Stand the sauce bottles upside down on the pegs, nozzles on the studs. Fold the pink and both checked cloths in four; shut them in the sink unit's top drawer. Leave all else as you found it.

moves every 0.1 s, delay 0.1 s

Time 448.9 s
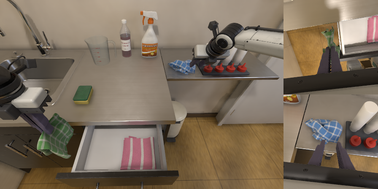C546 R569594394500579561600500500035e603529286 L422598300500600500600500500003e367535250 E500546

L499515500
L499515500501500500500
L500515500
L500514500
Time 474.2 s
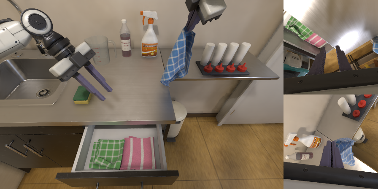C546 R544541379509574566532561427002e593509287 L468585332554583490543483589032e387542279 E500546

R484483490503505508500 L501497512496488495500
R484486490503504507500 L501498513496488494500
R484489491502503506500 L501498513496488494500
R484491491502503506500 L501497513496488495500
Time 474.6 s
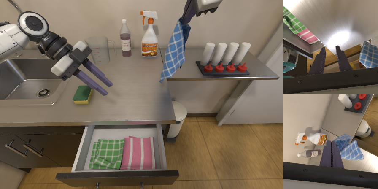C546 R537535375505572569521567428002e592507287 L468584337562578495524486596032e386544278 E500546

R484492490502504506500 L501497513495488495500
R485492490502504506500 L501498513495488495500
R485492490502504506500 L502498513496488494500
R484492490502503505500 L502497513496488494500
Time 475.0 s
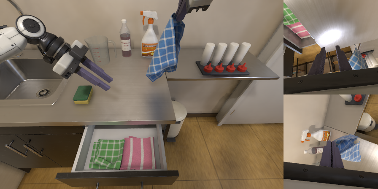C546 R529531370502570571509571430002e590505287 L469582344570572503503493600032e386545277 E500546

R485492491502503505500 L501498512496489495500
R486493492501503505500 L500498511496490496500
R489495494501502504500e496494499 L500498510497492497500e498498498
R492496495501502503500 L500498508498494497500
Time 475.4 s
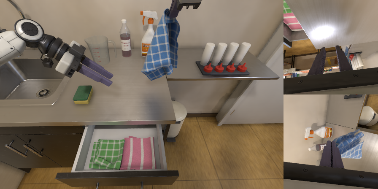C546 R524528367501569573502573431002e588503287 L469582348572568508490498599032e385546277 E500546

R495497496501501502500 L500499505499495498500
R496498498 L500500503499497499500
R498499499500500501500
hold
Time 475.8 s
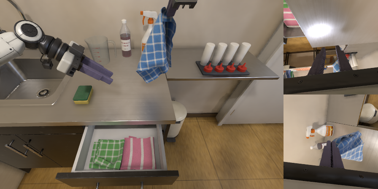C546 R522527365500568573500573432002e588503287 L469581350574567511485500599032e385546277 E500546

hold
hold
hold
hold
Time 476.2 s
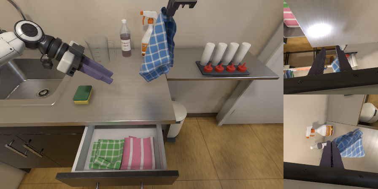C546 R522527365500568573500573432002e588503287 L469581350573567511485500599032e385546277 E500546

hold
hold
hold
hold
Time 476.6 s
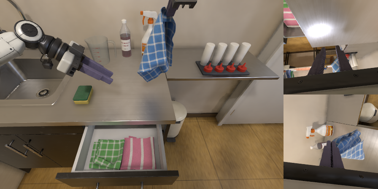C546 R522527365500568573500573432002e588503287 L469581350573567511485500599032e385546277 E500546

hold
hold
hold
hold
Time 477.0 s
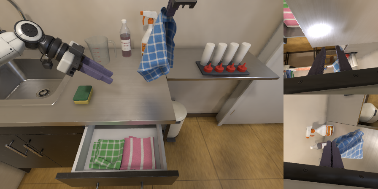C546 R522527365500568573500573432002e588503287 L469581350573567511485500599032e385546277 E500546

hold
hold
hold
hold
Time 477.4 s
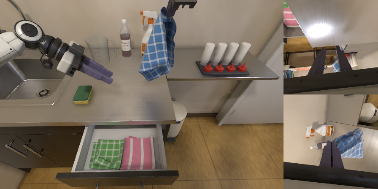C546 R522527365500568573500573432002e588503287 L469581350573567511485500599032e385546277 E500546

hold
hold
hold
hold
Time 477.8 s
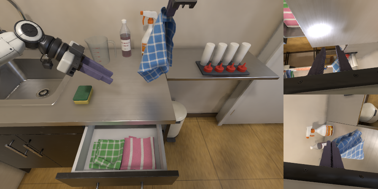C546 R522527365500568573500573432002e588503287 L469581350573567511485500599032e385546277 E500546

hold
hold
hold
hold
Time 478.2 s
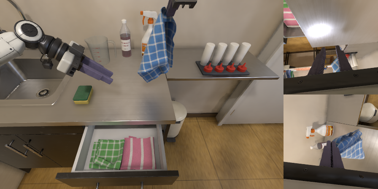C546 R522527365500568573500573432002e588503287 L469581350573567511485500599032e385546277 E500546

hold
hold
hold
hold
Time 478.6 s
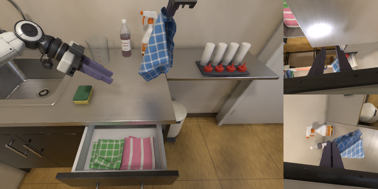C546 R522527365500568573500573432002e588503287 L469581350573567511485500599032e385546277 E500546

hold
hold
hold
hold
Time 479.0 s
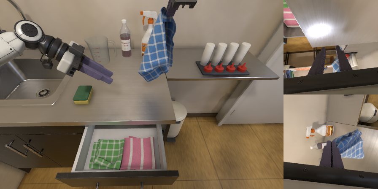C546 R522527365500568573500573432002e588503287 L469581350573567511485500599032e385546277 E500546

hold
hold
hold
hold
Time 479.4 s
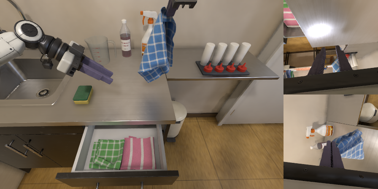C546 R522527365500568573500573432002e588503287 L469581350573567511485500599032e385546277 E500546

hold
hold
hold
hold
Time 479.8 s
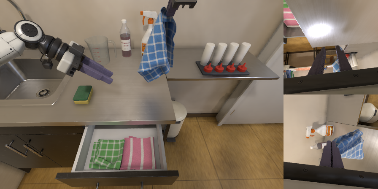C546 R522527365500568573500573432002e588503287 L469581350573567511485500599032e385546277 E500546

hold
hold
hold
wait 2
R500500500500501501500
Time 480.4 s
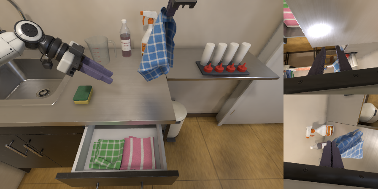C546 R522527365500568573500573432002e588503287 L469581350573567511485500599032e385546277 E500546

R500500500500502502500
R500500500500504504500
R500499500499505506500
R501499500499506509500
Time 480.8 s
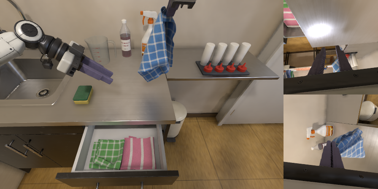C546 R522527365500569573492572432002e588503287 L469581350573567511485500599032e385546277 E500546

R501500499499508511500
R501500499498509512500
R500500499498510513500
R500499500498510513500
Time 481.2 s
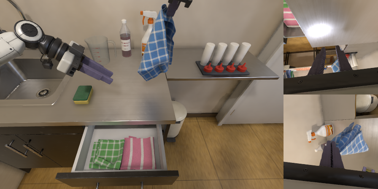C546 R522527365497570571470567433002e589505287 L469581350573567511485500599032e385546277 E500546

R500499500498510513500
R501500499498510514500
R501500499498510514500
R500499499498510513500
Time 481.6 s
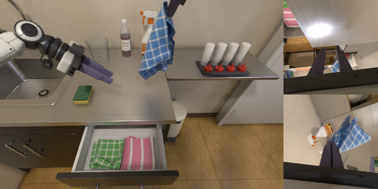C546 R522527365492571570444555438002e590507287 L469581350573567511485500599032e385546277 E500546

R500499500498510513500
R500499500498510513500e505501498
R500499500498510513500
R501499499498510513500
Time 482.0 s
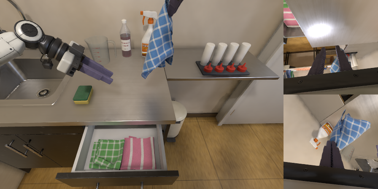C546 R522526365489571569427542446002e591508287 L469581350573567511485500599032e385546277 E500546

R501500499497510514500
R501500499497510513500
R500499500497510513500
R500500499496510513500
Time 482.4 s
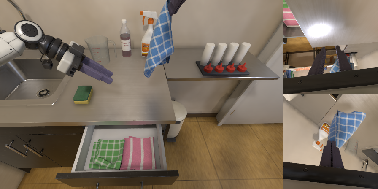C546 R523526364485572568412521458002e593510287 L469581350573567511485500599032e385546277 E500546

R501500499495510512500
R501500499495511512500
R500500499496511512500
R500500499496510512500
